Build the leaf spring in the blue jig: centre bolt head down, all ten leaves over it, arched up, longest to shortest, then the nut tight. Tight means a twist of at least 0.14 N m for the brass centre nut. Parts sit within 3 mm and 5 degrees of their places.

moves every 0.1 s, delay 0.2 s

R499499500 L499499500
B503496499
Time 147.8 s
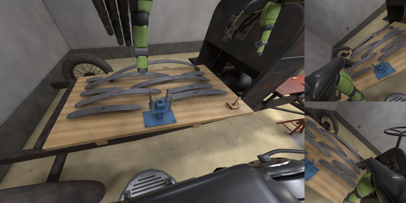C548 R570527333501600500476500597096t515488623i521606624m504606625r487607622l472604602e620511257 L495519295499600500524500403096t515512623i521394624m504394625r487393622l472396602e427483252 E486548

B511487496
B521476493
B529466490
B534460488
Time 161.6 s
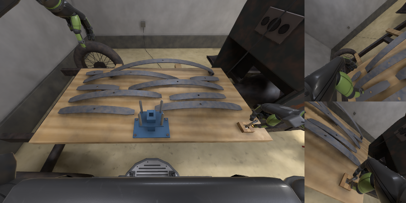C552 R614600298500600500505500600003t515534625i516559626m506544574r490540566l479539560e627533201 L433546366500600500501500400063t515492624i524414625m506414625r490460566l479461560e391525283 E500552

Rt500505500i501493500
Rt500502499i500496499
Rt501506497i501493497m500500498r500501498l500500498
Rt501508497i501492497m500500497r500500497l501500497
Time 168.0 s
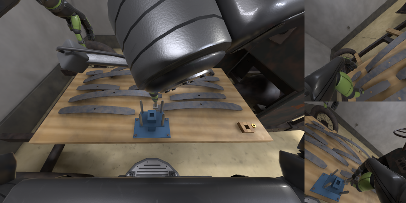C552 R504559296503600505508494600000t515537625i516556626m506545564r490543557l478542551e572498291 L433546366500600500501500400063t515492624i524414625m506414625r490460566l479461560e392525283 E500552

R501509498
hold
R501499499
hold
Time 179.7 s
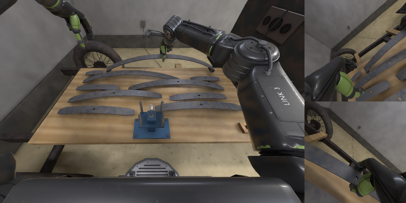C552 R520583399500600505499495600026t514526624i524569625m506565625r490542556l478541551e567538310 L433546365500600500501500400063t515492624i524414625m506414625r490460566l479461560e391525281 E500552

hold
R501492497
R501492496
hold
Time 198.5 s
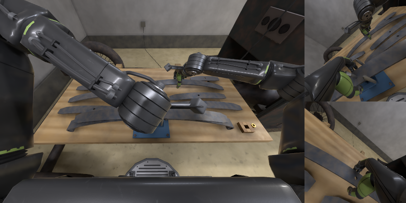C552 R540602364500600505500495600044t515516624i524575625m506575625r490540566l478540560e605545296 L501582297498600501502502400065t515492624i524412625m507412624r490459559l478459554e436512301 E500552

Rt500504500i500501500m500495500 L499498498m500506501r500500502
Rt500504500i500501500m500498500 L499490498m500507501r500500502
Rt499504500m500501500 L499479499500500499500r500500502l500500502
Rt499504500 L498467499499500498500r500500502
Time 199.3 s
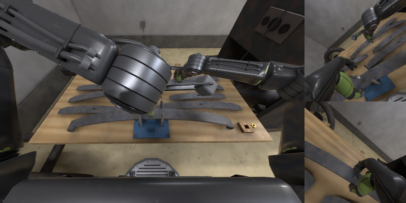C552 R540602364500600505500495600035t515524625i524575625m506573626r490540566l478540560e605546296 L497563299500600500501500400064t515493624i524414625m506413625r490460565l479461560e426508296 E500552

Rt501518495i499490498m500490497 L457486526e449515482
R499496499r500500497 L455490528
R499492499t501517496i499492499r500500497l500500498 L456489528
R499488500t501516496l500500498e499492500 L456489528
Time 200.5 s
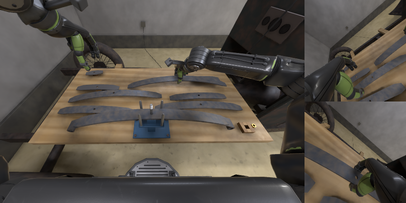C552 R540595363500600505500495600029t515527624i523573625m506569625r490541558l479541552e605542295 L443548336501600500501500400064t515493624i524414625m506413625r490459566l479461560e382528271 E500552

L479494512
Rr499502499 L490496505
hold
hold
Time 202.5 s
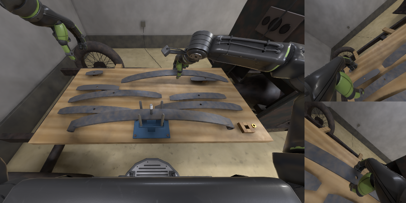C552 R532579356500600505501495600029t514526624i524572625m506569625r490543556l478542551e602533296 L433546342500600500501500400064t515493624i524414625m506413625r490459566l479461560e381530270 E500552

R467475465e477481508 L500499499
R468476465499501500500e475479507
R471478464e475480505
R475480463e477481503
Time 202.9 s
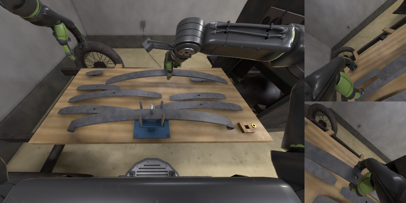C552 R516568339500600504502496600029t516526624i524572625m506569625r490543556l478542551e593525299 L433546342500600500501500400064t515493624i524414625m506413625r490459566l479461560e381530270 E500552

R480483461499500500500e480483502
R484486460e482484500
R489490461e485485498
R493492462e486487498
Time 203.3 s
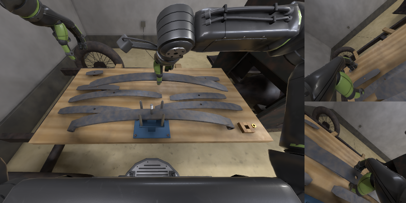C552 R507564324500600503502497600029t516526624i524572625m506569625r490543556l478542551e584517300 L433546342500600501501501400064t515493624i524414625m506413625r490459566l479461560e381530270 E500552

R496494464e488488498
R498496467e489489497
R500497474499501500500e492492498
R501496481e494494498
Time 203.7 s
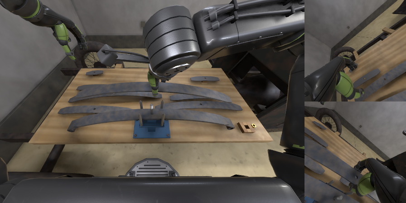C552 R505563307499600503502497600029t516526624i524572625m506569625r490543556l478542551e579512299 L433546342500600501501501400064t515493624i524414625m506413625r490459566l479461560e381530270 E500552

R501496490t500517495m499494498e497496498
Re499498499
hold
hold
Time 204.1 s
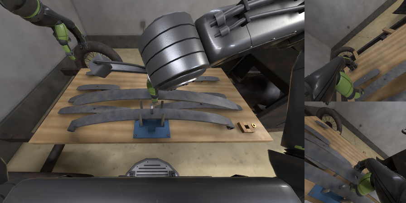C552 R504563304500600503503497600029t515526624i524572625m506569625r490543556l478542551e577511299 L433546342500600500501500400064t515493624i524414625m506413625r490459566l479461560e381530271 E500552

hold
hold
hold
R502496499
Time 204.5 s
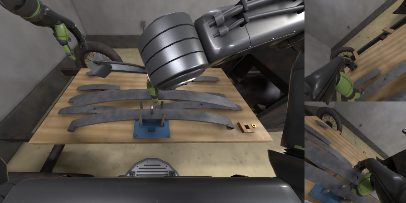C552 R504563304500600503502497600029t514527624i524572625m506569625r490543556l478542551e577511299 L433546342500600501501501400064t515493624i524414625m506413625r490459566l479461560e381530270 E500552

hold
hold
R501496498
hold
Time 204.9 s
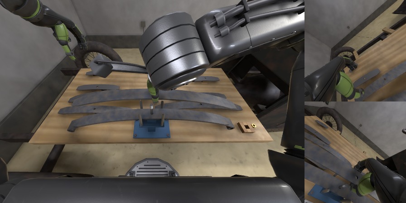C552 R505563304499600503503497600029t514527624i524572625m506569625r490543556l478542551e577511299 L433546342500600501501501400064t515493624i524414625m506413625r490459566l479461560e381530270 E500552

R500496497
R498496493501499499500
R496497489e490491497
R494498487500500498500e488484493
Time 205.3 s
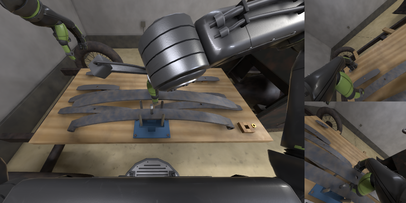C552 R504563302500600503502497600029t515527624i524572625m506569625r490543556l478542551e576510299 L433546342500600500501500400064t515493624i524414625m506413625r490459566l479461560e381530270 E500552

R494499488e488484492
R496500490500500499500e490491496
R498501494e493497499
R500502497e496499500
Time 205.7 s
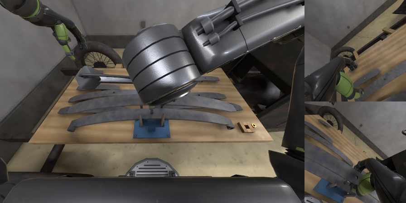C552 R502564298502600503501497600029t514527624i524572625m506569625r490543556l478542551e571505297 L433546342500600501501501400064t515493624i524414625m506413625r490459566l479461560e381530271 E500552

R501502498e498501501
R501502498e498501501
R501501499e498501501
R501500499e499501501
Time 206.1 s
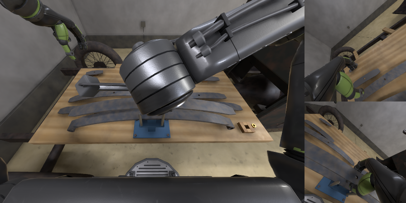C552 R501567297502600503501497600029t515527624i524572625m506569625r490543556l478542551e570506298 L433546342500600500501500400064t515493624i524414625m506413625r490459566l479461560e381530271 E500552

R501500499e499501500
R501500498e499500500
R501500498e499500500
R501500499e499501501
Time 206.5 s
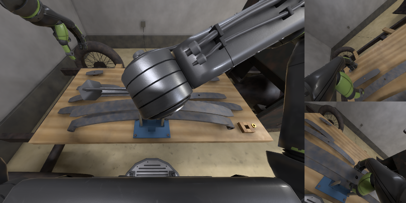C552 R501569297502600503501497600029t515527624i524572625m506569625r490543556l478542551e569506298 L433546342500600500501500400064t515493624i524414625m506413625r490459566l479461560e381530270 E500552

R501500499t503516495e499501501
Re499499499
hold
hold
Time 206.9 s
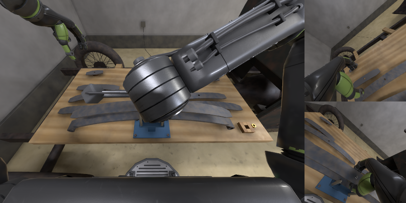C552 R501570297502600503501497600029t516527624i524572625m506569625r490543556l478542551e569507299 L433546342500600501501500400064t515493624i524414625m506413625r490459566l479461560e381530270 E500552

hold
R501497499501499500500t500515496 L505505499
R501500500502499500500 L509514499
R501505499 L513524498501498500500
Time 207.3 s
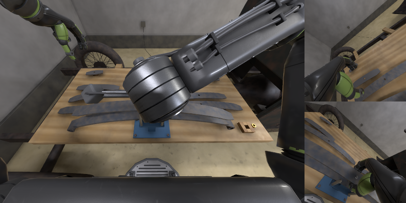C552 R501570297502600503501497600029t516527624i524573625m506569625r490543556l478542551e569507299 L434547342500600501501501400064t515493624i524414625m506413625r490459566l479461560e381530271 E500552

R501508499501500500500 L516531498502498500500
R501509499 L519537499502498500500e500508504
R501509499 L520539499502498501500
R501504498 L519539499502498501500
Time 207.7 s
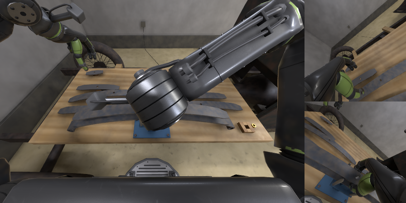C552 R501576298502600505501495600029t515527624i524572625m506569625r490543556l478542551e567509300 L441563342500600503504503400064t515493624i524414625m506413625r490459566l479461560e381534272 E500552

L516540499
L513539498501499500500
L510538498501499500500
L507536499501499500500e500513504
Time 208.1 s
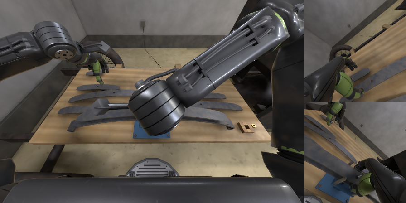C552 R501578297502600505501495600029t515527624i524572625m506569625r490543556l478542551e566510301 L447579342500600504506504400064t515493624i524414625m506413625r490459566l479461560e382539276 E500552

L505534499e500512503
L504526499e501509503
L502518499e501507502
L501508499e501504501
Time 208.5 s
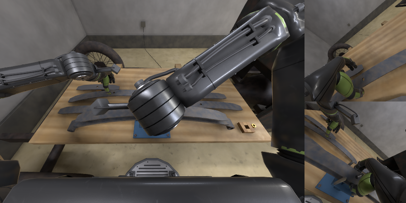C552 R501577297502600505501495600029t515527624i524572625m506569625r490543556l478542551e566510301 L449594342500600505507505400064t515493624i524414625m506413625r490459566l479461560e383544278 E500552

hold
R501496499 L501499498
hold
hold
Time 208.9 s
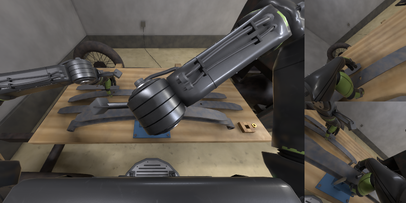C552 R501577297502600505501495600029t515527624i524572625m506569625r490543556l478542551e566509301 L449596342500600505507505400064t515493624i524414625m506413625r490459566l479461560e383545278 E500552

hold
L500498500
hold
hold
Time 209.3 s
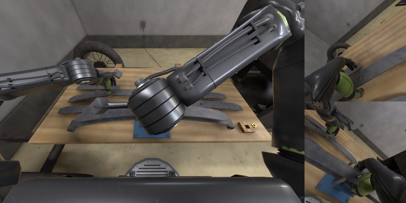C552 R501577297502600505501495600029t515527624i524572625m506569625r490543556l478542551e566509301 L449596342500600505507505400064t515493624i524414625m506413625r490459566l479461560e383545278 E500552

hold
R501500499t501508498i499495499m500497499 L502505500t500493500i500506500m500505500
Rt499500500i500499500m500499500 L503511500501501500500
R501499499t500498500i500502500m500502500 L502515500i500505500m500505500
R501498499t500497500i500504500m500505500 L501516500t500495500i500505500m500505500
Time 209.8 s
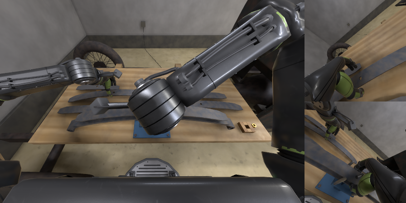C552 R501578298502600505501495600030t515526624i524573625m506569625r490543556l478542551e566510301 L449598343500600505507505400058t515490624i524417625m506416625r490459566l479461560e383546279 E500552

R501499499t500491500i500511500m500512500r500499502l500499501 L501514500i500505500m500505500
R501501499t501484500i500517500m500518500r501496503l501497503 L502509499t500496500i500505500m500505500
R501502498t501485500i500517500m500515499r500499505l500499504 L501504499t500497500i500505500m500505500
R502502498t500492500i500504500m500507500r500499504l500499503 L501500499t499496500i500505500m500505500
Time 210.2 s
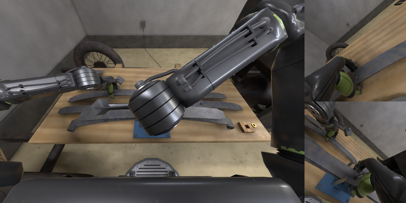C552 R501578298502600505501495600054t515514625i524584625m506582625r490541557l478541552e566510301 L450605343500600505506505400045t516484624i524424625m506423625r490459566l479461560e383549279 E500552

R501501499t500499500i500496500m500499500r500500506l500499506 Li500505500m500505500
R501499499i500494500r500499505 Lt500497500i500505500m500505500
R501492499r500500504 Lt500497500i500499500m500505500
R501482499499499500500 Lt500497500i500499500m500505500
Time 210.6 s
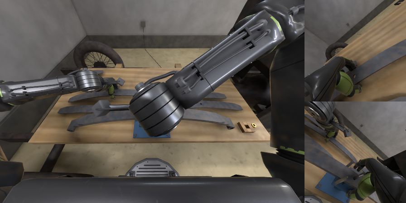C552 R501579298502600505501495600067t515507624i524588625m506588625r490540563l478539557e566510302 L450606343500600506506506400037t515480624i524428625m506428625r490459566l479461560e383549279 E500552

R502471500498499501500e515488491 Lt500497500m500505500
R504464501497499502500 Lt500496500m501500500
R512463505497499502500 Lt500498500i499502500m500502499
R523467509498499501500 Lt501492499i499506499m500505498r500500498l500500498
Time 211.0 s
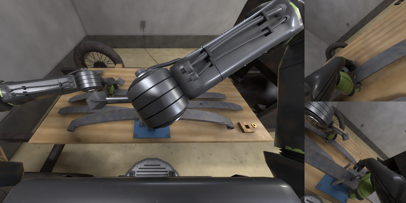C552 R501570298501600503500497600065t515507624i524587625m506587625r490540566l478539559e572507298 L450606343500600506506506400032t515478624i524428625m506433626r490459566l479461560e383549279 E500552

R534476514 L501498499t501486497i499508498m499509497r500500497l501500497
R541485517 Lt501486496i499508498
R545489518 L501496499t501485496i499508498m500509497r500500497l501499497
R545490517 L501492499r500500497
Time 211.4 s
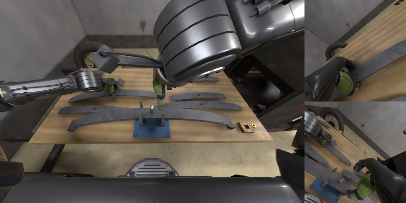C552 R515557304500600500499500600065t515507624i524587625m506587625r490540566l478539559e591509292 L450606343500600505506505400027t515475624i523430625m506435625r490460563l479461557e383550279 E500552

R544490517 L501488499t501487497i500508499m500507498l500500498
R544489518e539519475 L501485500r500500497l500500498
R544489518e535517473 L501484500
R544489518501500500500 L501482499r500499497l500499498
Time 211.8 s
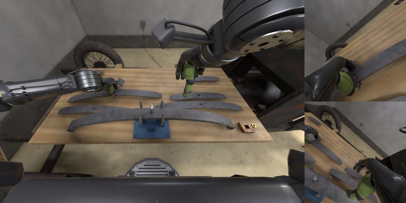C552 R532553311500600500499500600065t515507624i524587625m506587625r490540566l478539559e610518282 L450604343500600505506505400027t515475624i524430625m506435625r490460560l479460555e383549279 E500552

R544489518 L500484499
R544490518 L500489499
R542490517 Lt501486497r499499499l500499498
R539490515
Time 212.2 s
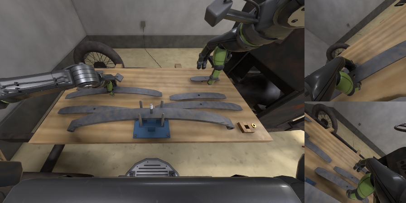C552 R552549319500600500499500600065t515507624i524587625m506587625r490540566l478539559e622527272 L449600343500600505506505400027t515475624i524430625m506435625r490459557l479459553e383547278 E500552

R529493511
R519495507 Lr500499499
R510496503
R503498500
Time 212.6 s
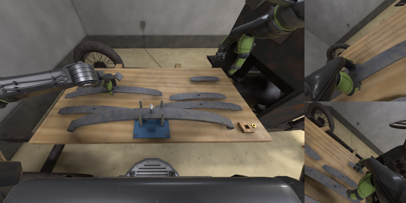C552 R567546326500600500499500600065t515507624i524587625m506587625r490540566l478539559e626531266 L449599343500600506506506400027t515475624i524431625m506436625r490458556l478459551e382547278 E500552

hold
hold
hold
hold
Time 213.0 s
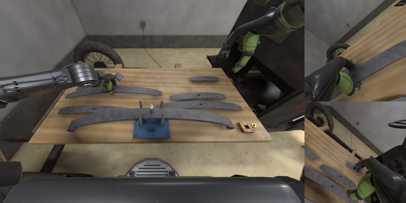C552 R568546326500600500499500600065t515507624i524587625m506587625r490540566l478539559e627531266 L450599343500600506506506400027t515475624i524431625m506436625r490457556l478459551e383547278 E500552

R499499499
hold
hold
hold
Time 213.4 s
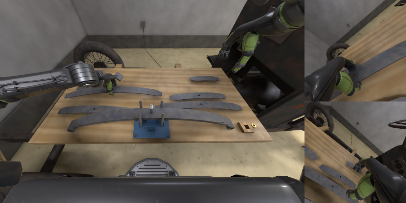C552 R568546327500600500499500600065t515507624i524587625m506587625r490540566l478539559e627531266 L449599343500600506506506400027t515475624i524431625m506436625r490457556l478459551e383547278 E500552

L502489499
L504482498
L510475496
L516471493e510485510
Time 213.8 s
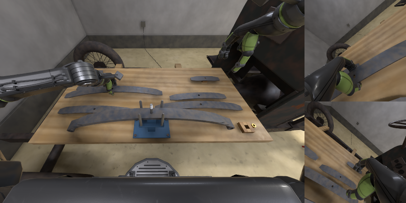C552 R568546327500600500499500600065t515507624i524587625m506587625r490540566l478539559e627531266 L450596343500600506506506400027t515475624i524431625m506436625r490457556l478459551e383546279 E500552

L527469490499501500500e514480515
L536469488499501499500e521481521
L541470486e526482524
L541471486500501500500e529480523
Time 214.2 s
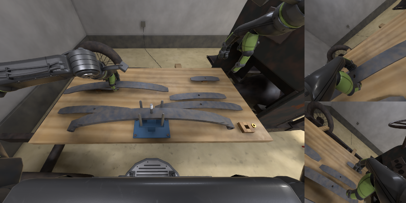C552 R568546327500600500499500600065t515507624i524587625m506587625r490540566l478539559e627531266 L461585339501600505505505400027t515475624i524431625m506436625r490457556l478459551e389539285 E500552

L542471485499502500500e532479522
L541471485499501499500e534479520
L539473482500501499500e533479516
L536475478500501499500e532479512
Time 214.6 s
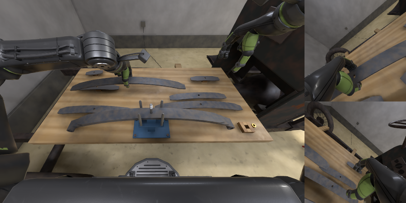C552 R568546327500600500499500600065t515507624i524587625m506587625r490540566l478539559e626531266 L480574333501600504503504400027t515475624i524431625m506436625r490457556l478459551e403530295 E500552

L531479473e529481509
R499498498 L525482470499501500500e525482506
L518486466e520484503
L512490465e516486501
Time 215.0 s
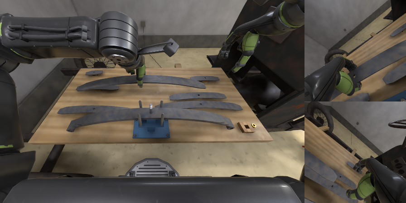C552 R568546326500600500499500600065t515507624i524587625m506587625r490540566l478539559e626531266 L495565320502600503502503400027t515475624i524431625m506436625r490457556l478459551e416522300 E500552

L507493466500500499500e512484497
L503495469e508478492
L501496475e506481492
L500497482e505489496
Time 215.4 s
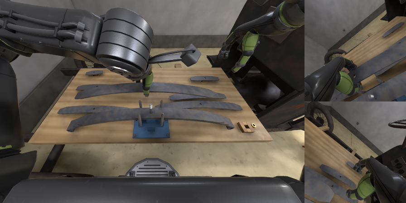C552 R568546327500600500499500600065t515507624i524587625m506587625r490540566l478539559e626531266 L498564307502600503502503400027t515475624i524431625m506436625r490457556l478459551e422514298 E500552

L499497490e502496499
Le500498499
hold
hold
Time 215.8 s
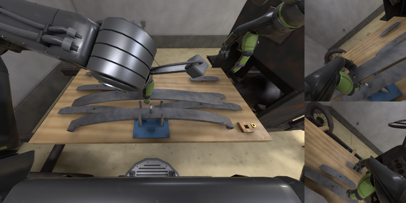C552 R568546327500600500499500600065t515507624i524587625m506587625r490540566l478539559e626531266 L498564303502600503502503400027t515475624i524431625m506436625r490457556l478459551e423512298 E500552

hold
hold
L498497499
hold
L498496499
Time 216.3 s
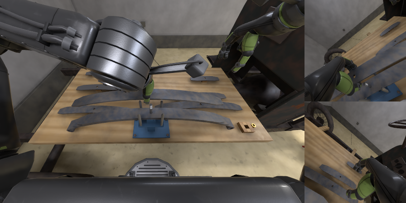C552 R568546327500600500499500600065t515507624i524587625m506587625r490540566l478539559e626531266 L498564303502600503502503400027t515475624i524431625m506436625r490457556l478459551e423512297 E500552

hold
hold
hold
L501497495
L503498491
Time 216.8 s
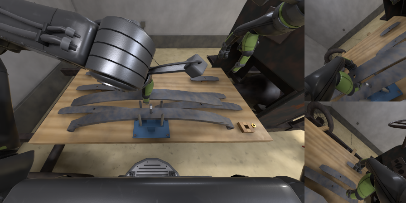C552 R568546327500600500499500600065t515507624i524587625m506587625r490540566l478539559e626531266 L498564303502600503502503400027t515475624i524431625m506436625r490457556l478459551e423512297 E500552

L506498488501500500500
L507499487
L505500489
L503501492
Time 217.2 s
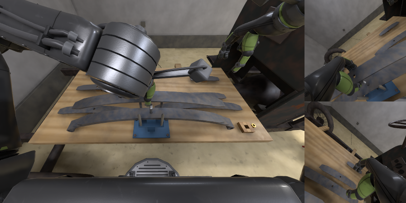C552 R568546327500600500499500600065t515507624i524587625m506587625r490540566l478539559e626531266 L500565299502600504502504400027t515475624i524431625m506436625r490457556l478459551e427510298 E500552

L501502495
L500503497
L499502498
L499502499
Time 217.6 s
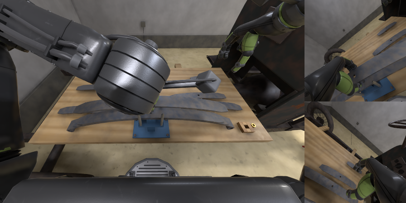C552 R568546327500600500499500600065t515507624i524587625m506587625r490540566l478539559e626531266 L501568297502600503502503400027t515475624i524431625m506436625r490457556l478459551e430510299 E500552

L499501499
L499500499
L499500499
L499500499
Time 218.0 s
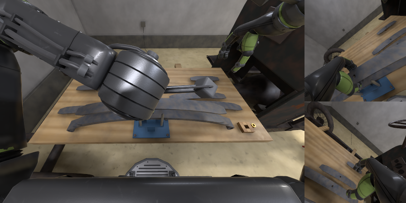C552 R568546327500600500499500600065t515507624i524587625m506587625r490540566l478539559e626531266 L501570297502600503502503400027t515475624i524431625m506436625r490457556l478459551e430511299 E500552

L499500499
L499500498
L499499498
Lt502485496m500505498
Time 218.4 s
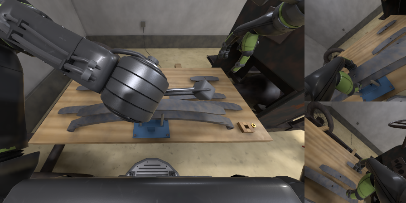C552 R568546327500600500499500600065t515507624i524587625m506587625r490540566l478539559e626531266 L501571297502600503502503400027t515475624i524431625m506436625r490457556l478459551e431512300 E500552

hold
hold
R498508498 L499500499500500501500
R497519498501500500500 L499505499499500501500
